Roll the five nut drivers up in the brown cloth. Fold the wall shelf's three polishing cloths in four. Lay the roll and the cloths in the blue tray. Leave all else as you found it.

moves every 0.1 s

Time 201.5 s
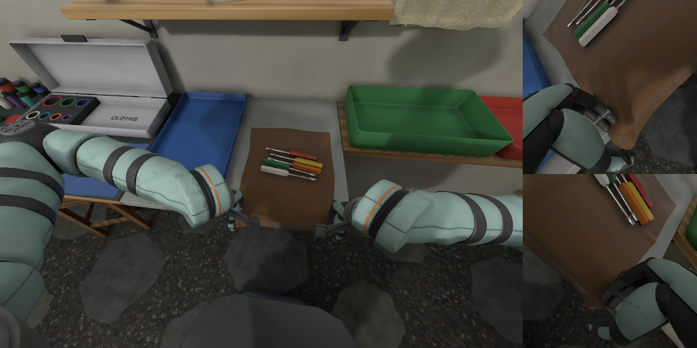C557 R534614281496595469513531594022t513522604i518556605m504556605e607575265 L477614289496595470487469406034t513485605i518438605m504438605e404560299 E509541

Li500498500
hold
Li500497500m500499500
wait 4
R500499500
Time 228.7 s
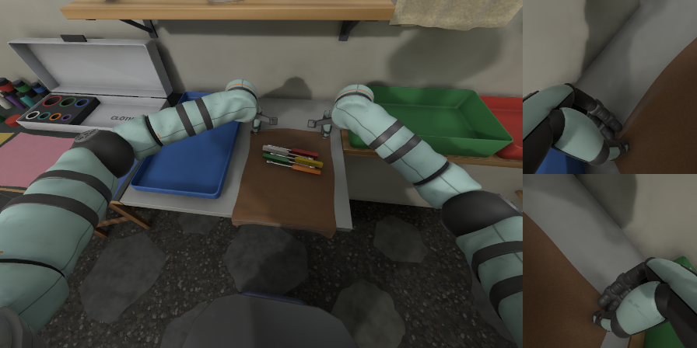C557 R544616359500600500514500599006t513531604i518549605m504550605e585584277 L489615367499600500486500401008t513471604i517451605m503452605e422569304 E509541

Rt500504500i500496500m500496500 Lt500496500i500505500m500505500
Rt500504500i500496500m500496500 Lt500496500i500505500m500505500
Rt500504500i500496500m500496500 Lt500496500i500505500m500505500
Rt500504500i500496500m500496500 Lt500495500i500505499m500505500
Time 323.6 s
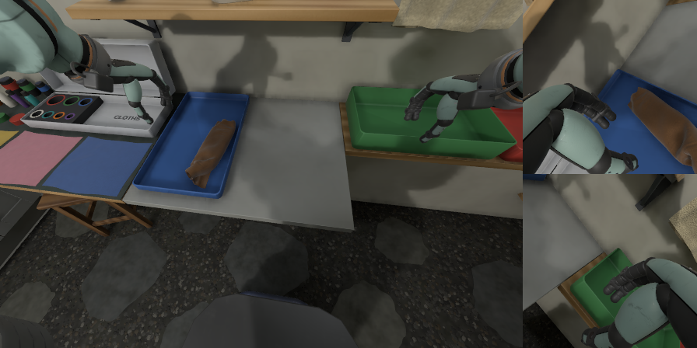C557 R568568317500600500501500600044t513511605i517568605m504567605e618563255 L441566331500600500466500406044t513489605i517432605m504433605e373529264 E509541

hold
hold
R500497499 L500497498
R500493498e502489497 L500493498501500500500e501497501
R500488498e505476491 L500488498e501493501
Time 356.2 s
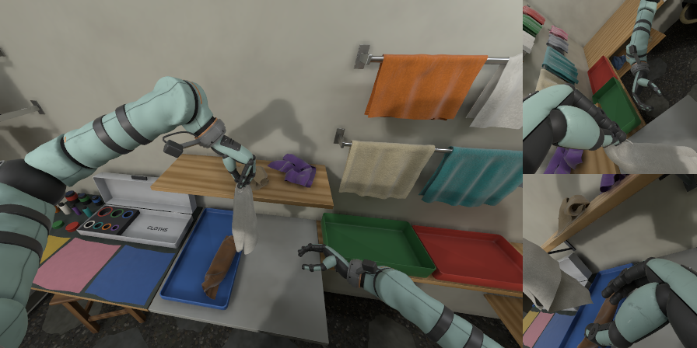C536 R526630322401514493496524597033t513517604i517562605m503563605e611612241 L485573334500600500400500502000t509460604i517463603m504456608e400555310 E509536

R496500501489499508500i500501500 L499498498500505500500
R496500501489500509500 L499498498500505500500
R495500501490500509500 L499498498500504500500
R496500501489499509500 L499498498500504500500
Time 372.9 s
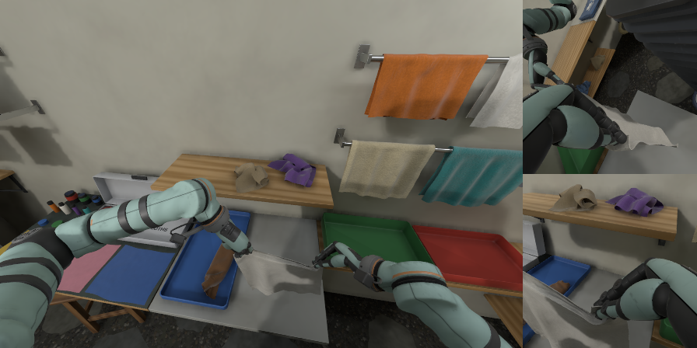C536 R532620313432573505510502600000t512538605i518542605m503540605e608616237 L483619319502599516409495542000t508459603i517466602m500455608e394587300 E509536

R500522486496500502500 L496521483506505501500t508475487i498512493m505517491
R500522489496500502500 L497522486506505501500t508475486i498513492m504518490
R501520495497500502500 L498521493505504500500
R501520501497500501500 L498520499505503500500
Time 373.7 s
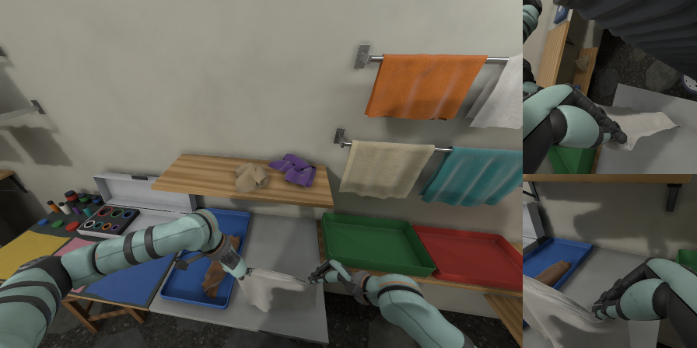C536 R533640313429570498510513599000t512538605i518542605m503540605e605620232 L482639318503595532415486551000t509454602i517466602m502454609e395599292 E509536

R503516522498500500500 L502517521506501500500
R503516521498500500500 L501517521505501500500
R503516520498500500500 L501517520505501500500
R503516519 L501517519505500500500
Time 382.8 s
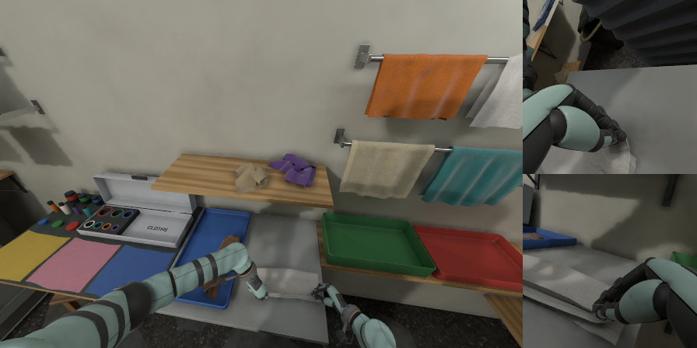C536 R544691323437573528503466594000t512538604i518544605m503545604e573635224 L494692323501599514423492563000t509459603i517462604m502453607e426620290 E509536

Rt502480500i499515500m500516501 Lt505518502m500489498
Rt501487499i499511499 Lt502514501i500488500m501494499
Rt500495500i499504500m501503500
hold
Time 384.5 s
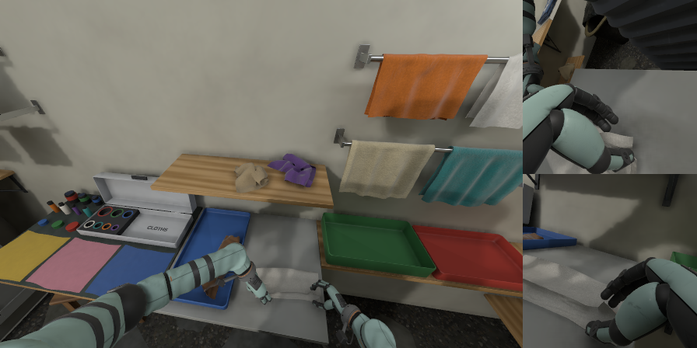C536 R544691323437573528503466594028t513519605i517560605m503560605e573635224 L494689322502599515418492557034t513483604i518437605m504438605e423620288 E509536

L499488497502487498500
L500490497501486497500
R500499500 L500492497501486496500
L500495497501486496500
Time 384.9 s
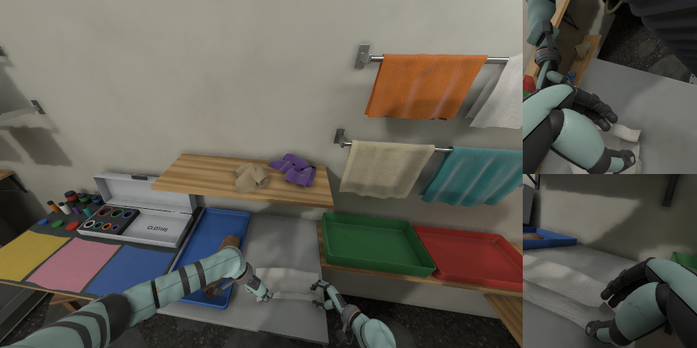C536 R544691323437573528503466594028t513519605i517560605m503560605e573635225 L494686321502598518409494541036t513485604i518436605m504437605e417622283 E509536

L499496498501485497500
L499495498501485497500
L499495497502486497500
L499496497502486497500e496509479
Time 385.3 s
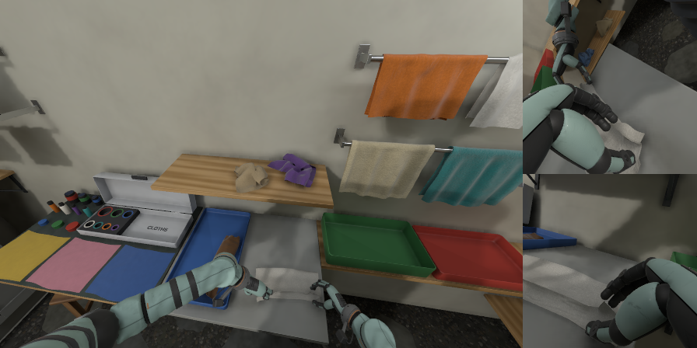C536 R544691323437573528503466594028t513519605i517560605m503560605e573635225 L494684321502598520401499517036t513485604i518436605m504437605e413624277 E509536

L499496497501486496500
L500496498501486496500
L500497498502486497500
L499498498502485497500
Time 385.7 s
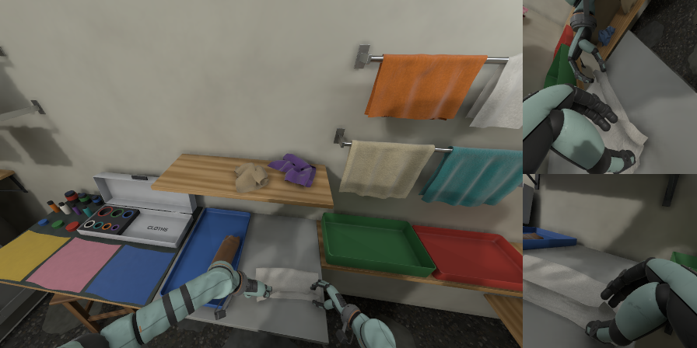C536 R544691323437573528503466594028t513519605i517560605m503560605e573635225 L494683320503597522400504495036t513485604i518436605m504437605e413628268 E509536

L499497498501485497500
L500497498501486497500
L500498498501486497500
L500499499502486496500
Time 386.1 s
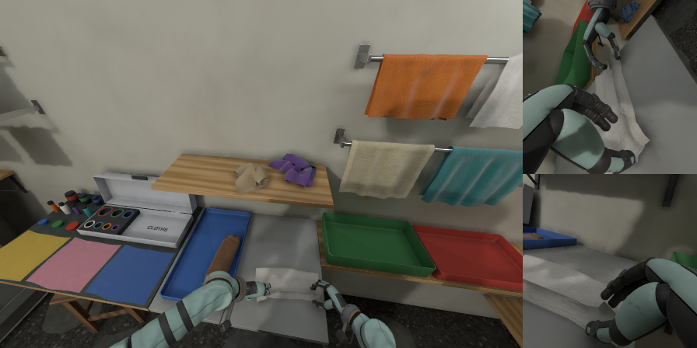C536 R544691323437573528503466594028t513519605i517560605m503560605e573635225 L493682320503597524404509472036t513485604i518436605m504437605e416632257 E509536

L500498499501486496500
L499498499500486496500
L499499500500486495500
L500499500500487494500
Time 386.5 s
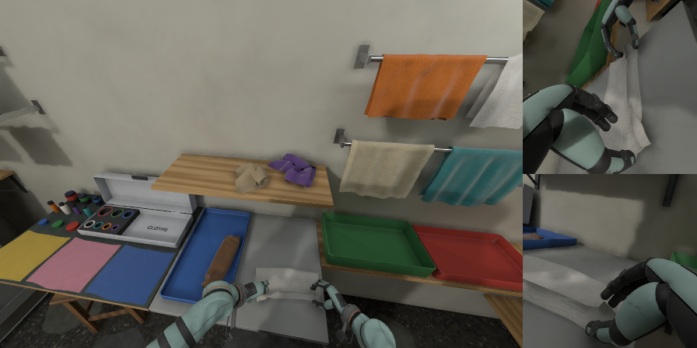C536 R544691323437573528503466594028t513519605i517560605m503560605e573635225 L493682320504597525413516453036t513485604i518436605m504437605e421635247 E509536

L500499499500487493500
L499499499500487493500
L499499499499487494500e510501484
L500499499499487494500e507500488
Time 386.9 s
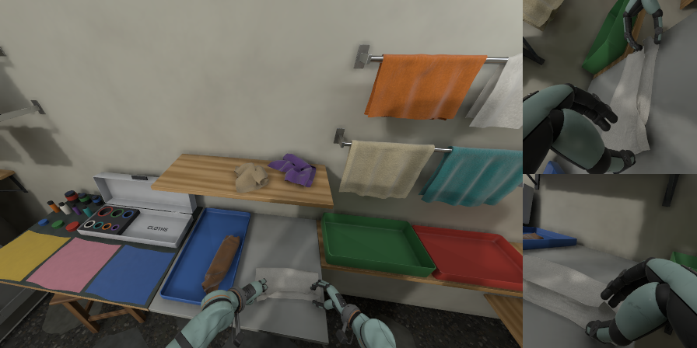C536 R544691323437573528503466594028t513519605i517560605m503560605e573635225 L493682320509596525425523438036t513485604i518436605m504437605e426636238 E509536

L499499500499487493500e508500487
L499499500499487493500e510501486
L500499500500486494500e512500486
L500500500500486494500
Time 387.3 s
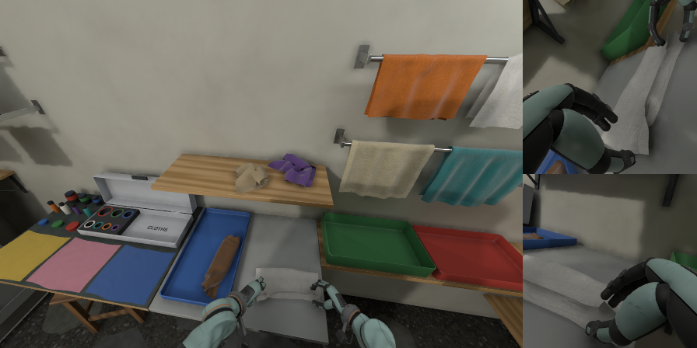C536 R544691323437573528503466594028t513519605i517560605m503560605e573635225 L493682320513596526442529424036t513485604i518436605m504437605e431636233 E509536

L500500500499487493500
L499500500499487493500
L499499500499488494500
L500499500499490495500e516498490
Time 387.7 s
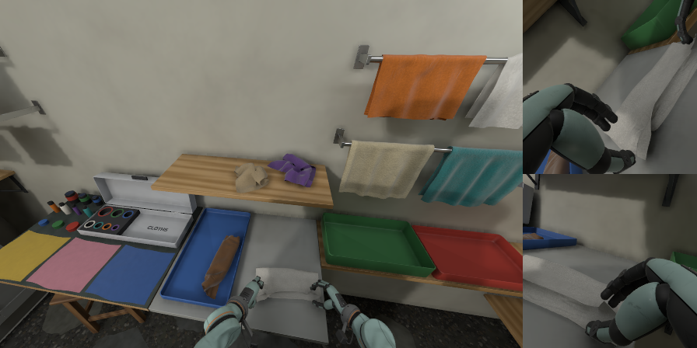C536 R544691323437573528503466594028t513519605i517560605m503560605e573635225 L493683320518594528462533414036t513485604i518436605m504437605e441635226 E509536

L500500500500492496500e509499494
L500500500500494497500
hold
L499499500500499500500
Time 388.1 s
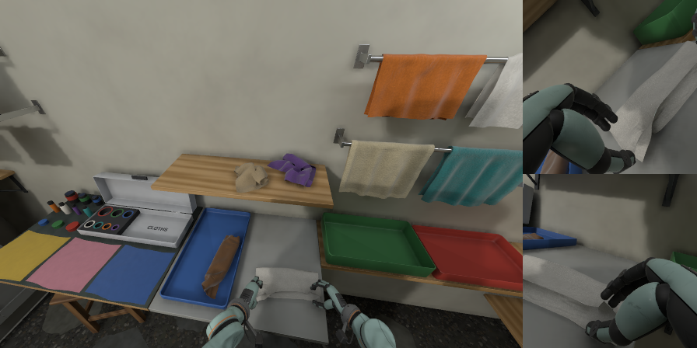C536 R544691323437573528503466594028t513519605i517560605m503560605e573635225 L493683320520594529473534410036t513485604i518436605m504437605e444635224 E509536

hold
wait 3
L500498500
L500498501
hold
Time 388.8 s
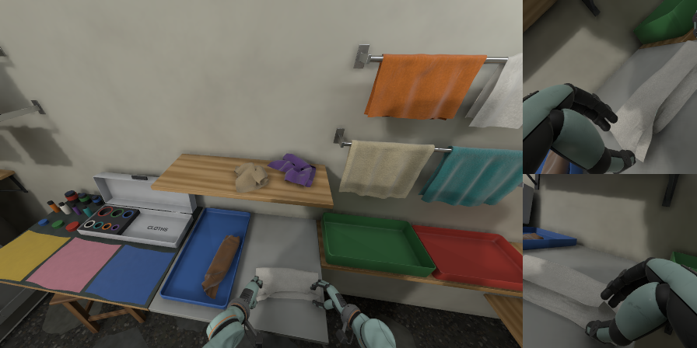C536 R544691323437573528503466594028t513519605i517560605m503560605e573635225 L493683321520594529474534410036t513485604i518436605m504437605e445635224 E509536

hold
hold
Le489502505
Le474504513
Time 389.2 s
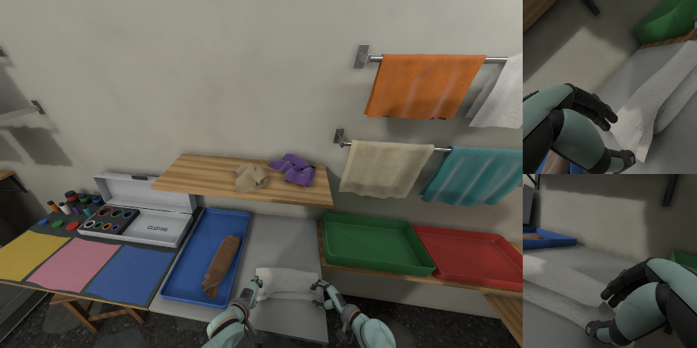C536 R544691323437572528503466594028t513519605i517560605m503560605e573635225 L493683321520594529474534410036t513485604i518436605m504437605e442635225 E509536

Le466503520
Le463502525
L500499500e463500530
Le464498535
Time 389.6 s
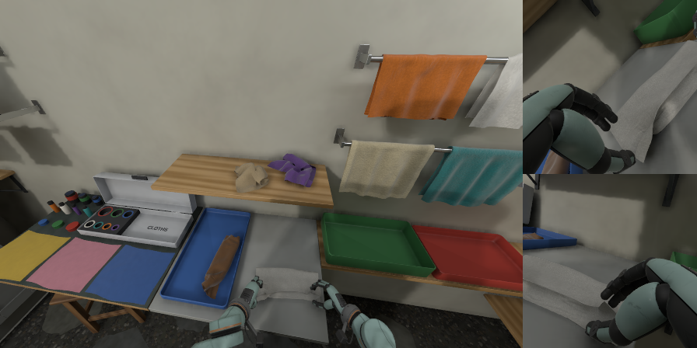C536 R544691323437573528503466594028t513519605i517560605m503560605e573635225 L494683321519594529474534410036t513485604i518436605m504437605e428636235 E509536

Le466494539
Le470491542
Ri500501500m500501500 Lt500498500m500501500e474488545
R499499500499500499500t500496500i500504500m500504500 L500499499500499499500t500495500i500504500m500505500e485491531
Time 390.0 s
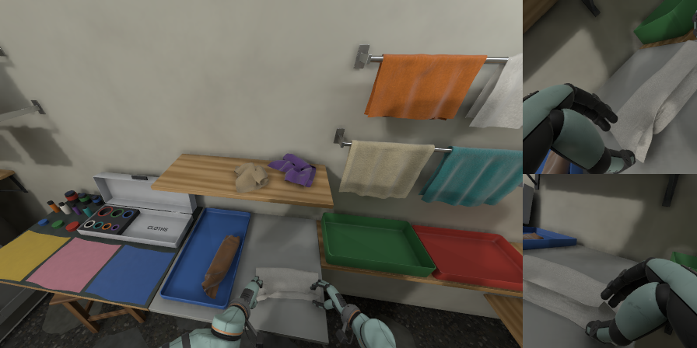C536 R544691323438573528503466594029t513519605i517560605m503560605e573635225 L493683321519593530474534410035t513484604i518436605m504437605e414632253 E509536

R499498500498500497500 L501500498501498500500t500495500e498498509
R500497500497500495500 L503502497503497501500t500496500i500504500m500504500
R500497500495500493500 L504503496505496501500t500499500i500500501m500501500
R499497500494500491500 L504503496506495501500t501492498i500505499m500503499
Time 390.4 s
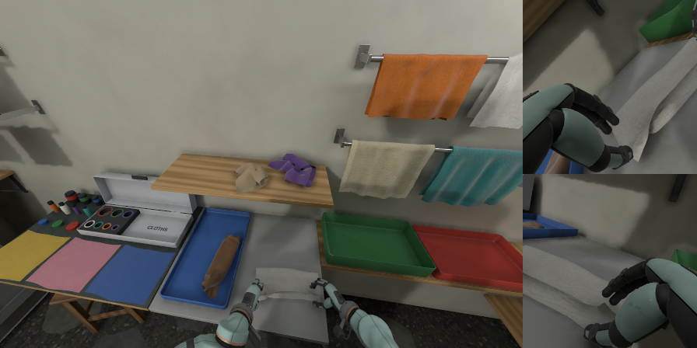C536 R544691323445580523500472596036t513515605i517564605m503563605e579634226 L495684320517592536478539411026t513480604i518440606m504442605e416633253 E509536

R498496500494500490500 L504503496506495502500t500499500i500502500m500501500
R498496501494500490500 L503505497506494502500t500495499i500505499m500503499
R498497502493500490500 L503506498506494502500t499503501i500499500m500499500
R499498501492501489500 L502506498506494502500
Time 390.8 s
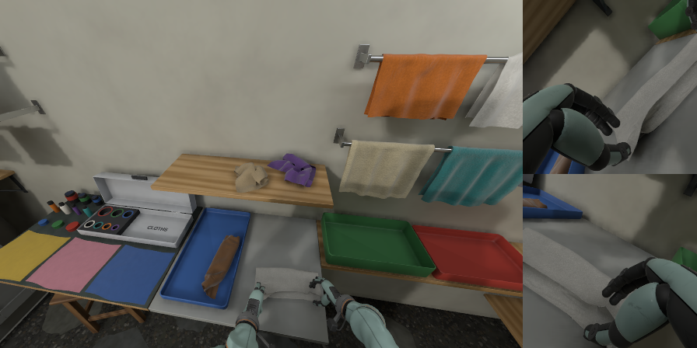C536 R544690324458589515496482598036t513515605i517564605m503563605e576635226 L496687319510588546485547413021t513477604i518443605m504443605e423635248 E509536

R499499500492501489500e483503502 L502506498505495501500t500503501i500499501
R499499500493500489500e491501505 L503506499503497501500
R499499500493500489500e495501506 L503506500
R498500500494501490500e498500507 L502506501
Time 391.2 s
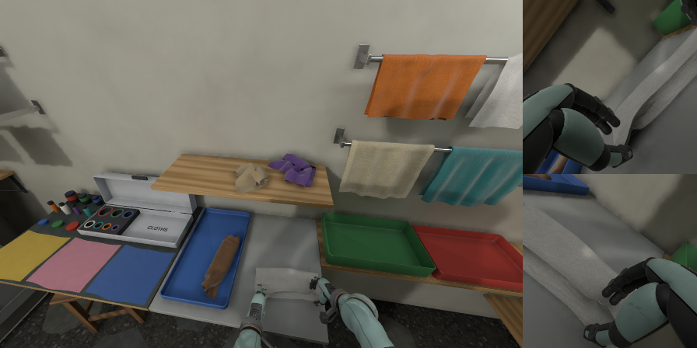C536 R544691323473596505495494600036t513515605i517564605m503564605e571636227 L497690319507587550487550414024t513479605i518443606m504442605e428636247 E509536

R498500500494501491500e501499508 L501504502
R499499499495500493500 L500501503
R499500498497500496500e504499504 L499501503
R499500499499500498500 L500499502
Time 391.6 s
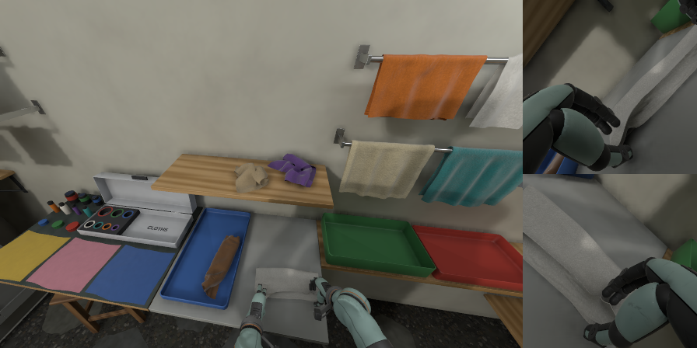C536 R544692323482598499496500600036t513515605i517564605m503564605e572636230 L497692320507587549487550414024t513479605i518443606m504442605e429636248 E509536

hold
hold
Rt500503500i500499500m500499500 Lt500498500i500502500
Rt500507500i500495500m500495500 L499499500t500494500i500506500m500504501
Li500506500
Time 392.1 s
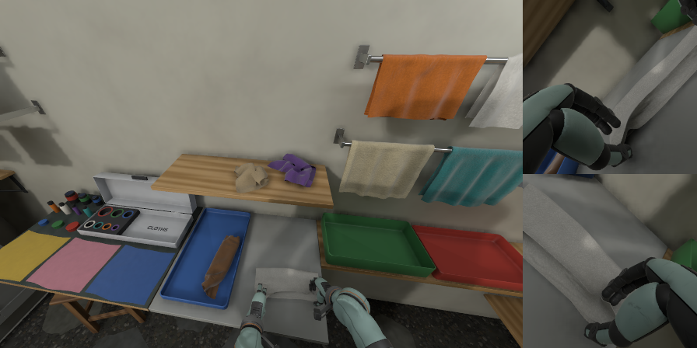C536 R544692323482598499496500600032t513518605i517562605m503562605e572635230 L497692321507587549487550414021t513477605i518445606m504443605e429636249 E509536

Rt500506500i500495500m500495500 Lt500495500i500507500m500505500
Rt500505500i500495500m500495500 Lt500495500i500507500m500506500
Rt500505500i500495500m500495500 Lt500495500i500507500m500506500
Rt500504500i500495500m500495500 Lt500495500i500507499m500506500
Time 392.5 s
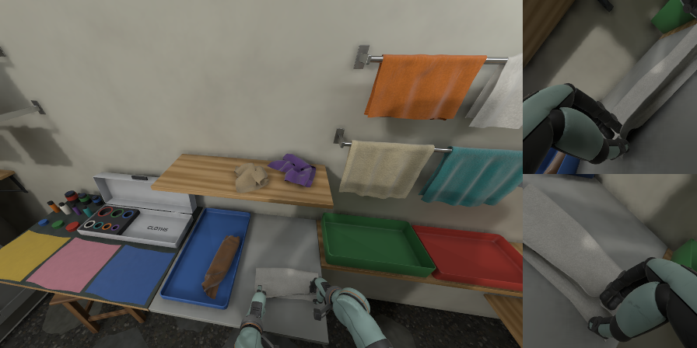C536 R544692323482598499496500600018t513524605i517556605m503555605e572635230 L497692321507587549487550414007t513471605i518453606m504450606e429636249 E509536

Rt500505500i500495500m500495500 Lt500495500i500508499m500506500
Rt500505500i500495500m500495500 Lt500495499i500507498m500506499
Rt500505500i500495500m500494500 Lt500495500m500506500
Rt500506500i500495500m500494500 Lt500494500m500506500
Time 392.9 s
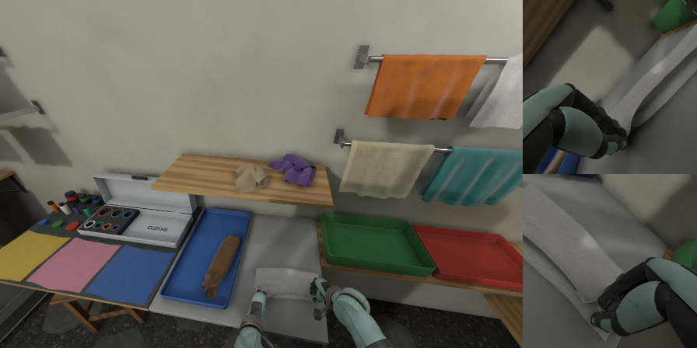C536 R544692323482598499496500600007t513530605i517550605m503549606e572635230 L497692321507587549487550414000t512468605i518460605m504457605e429636249 E509536

Rt500506500i500494500m500494500 Lm500505500
Rt500506500i500494500m500494500 Lt501491498i500502499m500502499
Rt500506499i500494499m500494499 Lt502482494i498509496m500505497
Rt500508499i500492498m500493499 Lt504472488i497516492m501508495
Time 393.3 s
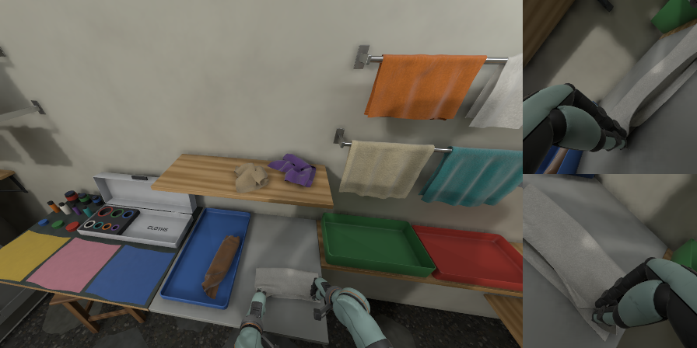C536 R544692323482598499496500600000t513533606i518546606m503543606e572635230 L497692321507587549487550414000t511466606i517461604m503460606e429636249 E509536

Rt500512496i500492497m500496498 Lt506467483i497520489m501510494
Rt502524491i499485494m501493496
Rt504536483i497477489m502488493 Lt506471484
Rt504535482i495478488
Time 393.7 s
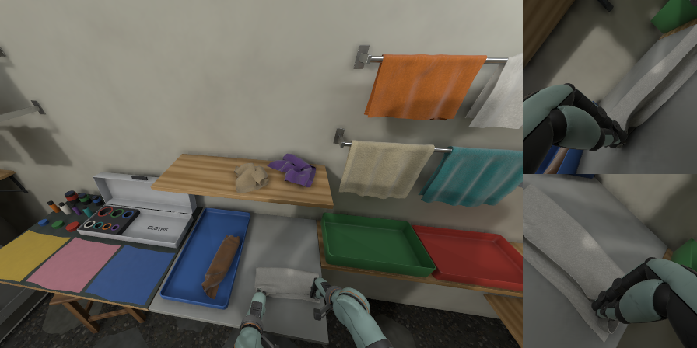C536 R544692323482598499496500600000t512542604i520539604m503540605e572635230 L497692321507587549487550414000t511460604i518463604m504460605e429636249 E509536

Rt504527485i495484491
Ri496483490m502490495
hold
Ri497483490
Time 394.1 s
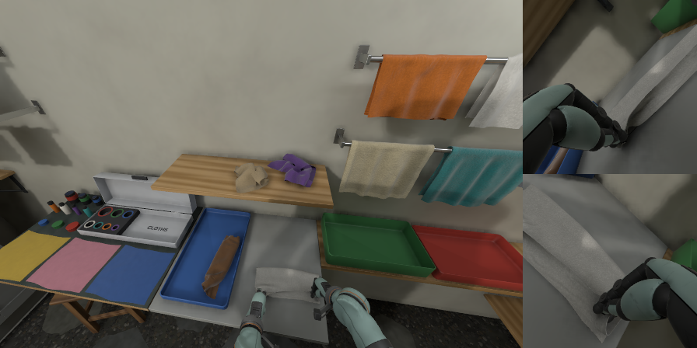C536 R544692323482598499496500600000t512545603i518538604m503539605e572635230 L497692321507587549487550414000t511460604i518464603m504460605e429636249 E509536

Rt505525486
hold
R500498500 L500498500
R500495500502500500500 L500495502
R500491501504500500500 L500492504499500500500
R501487503505501500500 L499489507497500500500
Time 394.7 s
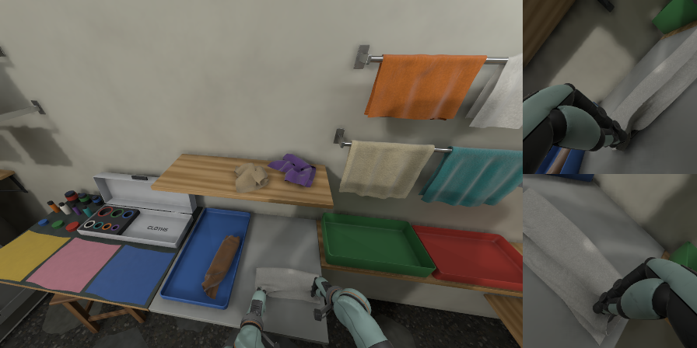C536 R544690323482598502496497600000t512545603i518539604m503539605e572635229 L497690322507587549487549414000t511460604i518464603m504460605e429636249 E509536

R501484505507502500500 L499486511496501500500
R501483506508502499500 L499484513496501500500
R501482507509502499500 L499483515496500500500i497516490
R501481509508502500500 L499482516496500500500
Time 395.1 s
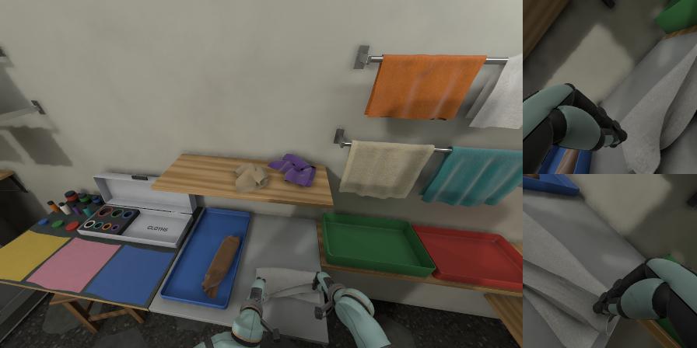C536 R545683327483598514499485599000t512545603i518539604m503539605e571636227 L497684327508590543487544411000t511460604i518464603m504460606e428636252 E509536

R501482511506501500500 L499482516496501499500
R501483513505501500500e506499507 L499483517496501497500t502503501i500495502m500498500e494496517
R502484514505502500500e510498510 L500483518495502497500
R502486515504502500500e506498511 L500485518495502497500t502501500i500498501m500500499
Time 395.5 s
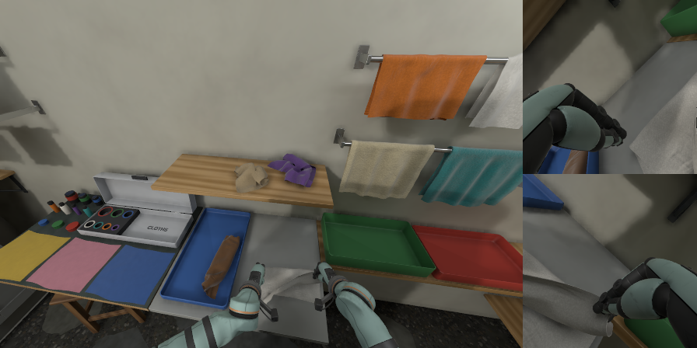C536 R545676333483596523501477597000t512545603i518539604m503539605e573635229 L497677335511593536486538408000t510462604i518460605m504457606e425634259 E509536

R502487516503502500500 L500486518496501497500t503497498i499502499m500503498
R501489517502501500500 L500488519496501499500
R501490517501501500500 L500490520495500500500t502497499i500501500m500502499
R502492516 L500492519495500501500t502498499i501500500m500501499
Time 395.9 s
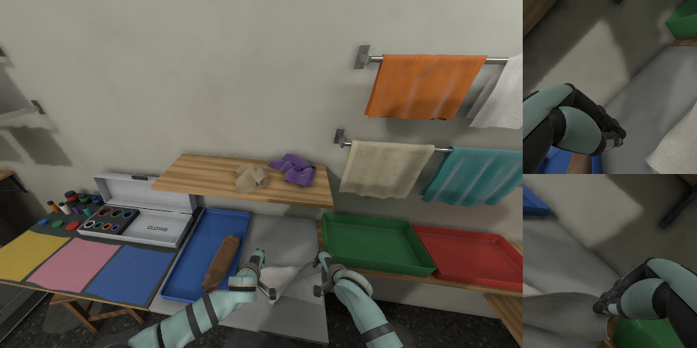C536 R546672340484595526503474597000t512545603i518539604m503539605e573635236 L497672343514595529486531406000t510462604i518460605m503458605e426632267 E509536

R502493515 L501492517496500501500i501500500
R501494513 L501494513497500500500t501499499i501500500m500501500
R501496508501501500500 L500495509498500500500
R500497503 L500497504
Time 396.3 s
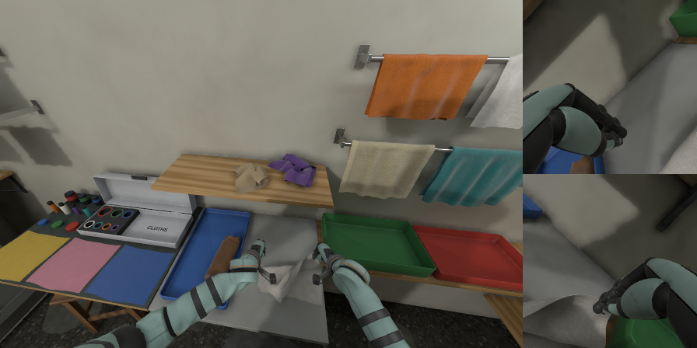C536 R547670346484595526503474597000t512545603i518539604m503539605e572634241 L497670349513596525486526405000t511462603i519460605m503457606e428630273 E509536

Li500499500
R500499499 Lm500501499
hold
hold
hold
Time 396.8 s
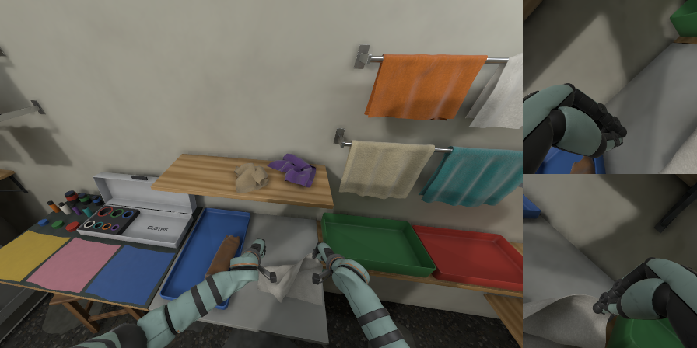C536 R547670347484595527504474596000t512545603i518539604m503539605e572634241 L498670350513596524486526405000t511462603i519459605m503457605e428630273 E509536

hold
Lt500499499
L499499498
Lm499500500
hold
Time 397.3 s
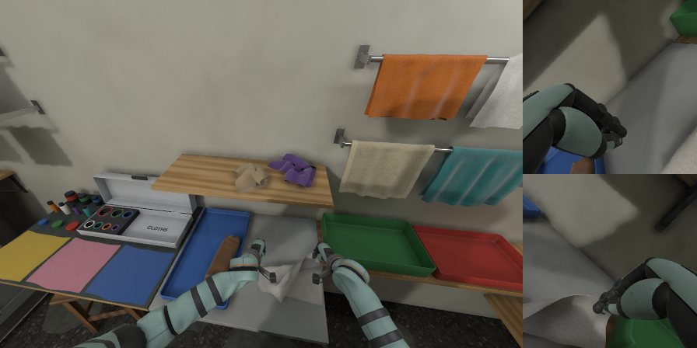C536 R547670346484595527504474596000t512545603i518539604m503539605e572634241 L497670350513596524486526405000t510462602i519459605m502457605e428630273 E509536

Li501499501
hold
L501499496t500502500i501498501m500499500
L503499491502499501500t500510501i501492501m500492501
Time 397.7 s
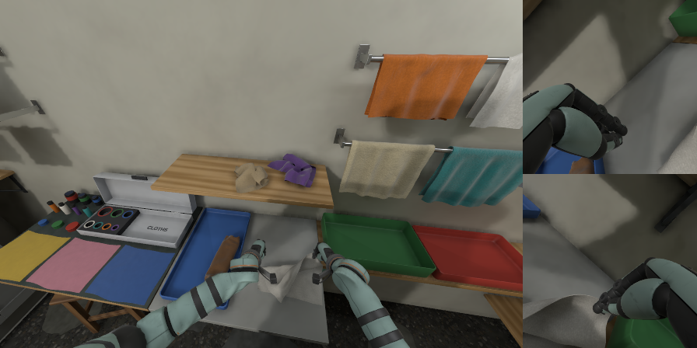C536 R547670346484595527504474596000t512545603i518539604m503539605e572634241 L498671349513596525486526405000t511463602i520457606m502456605e428630272 E509536

L506500485503498502500t500519501i500483501m500486501
L508502479504497502500t500519501i501482500m501486500e508507484
L510503475506496503500i500486500m501488500e509508481
L512505472506496503500t501506501i499493499
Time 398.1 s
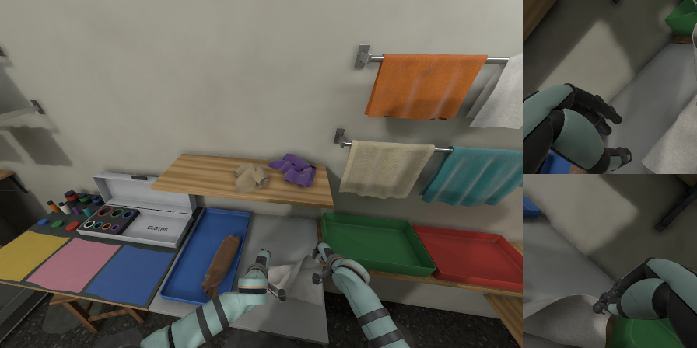C536 R547670346484595527504474596000t512545603i518539604m503539605e572634241 L502672340507594532489533406030t511482604i521439607m503440606e431633265 E509536

L513507472506497503500i498498499
L513509472506498502500i498500499
L513511473506498501500m500500499
L513512474505499500500t501499500
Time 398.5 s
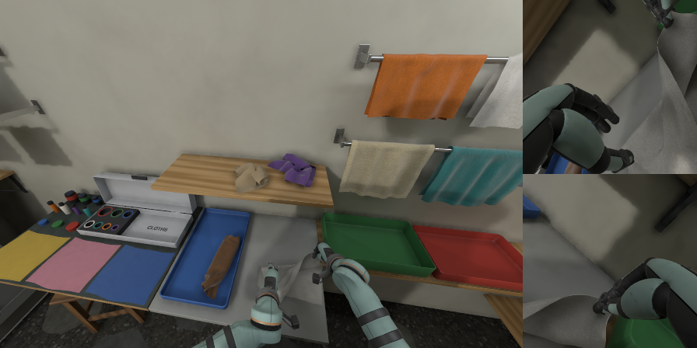C536 R547670347484595527504474596000t512545603i518539604m503539605e572634241 L507677328504591541492541409032t511483604i519438606m503439606e437636256 E509536

L513512475505500499500i499501499m501501499
L511513478504500500500t501499500
L510512483503500500500
L507509487503501499500
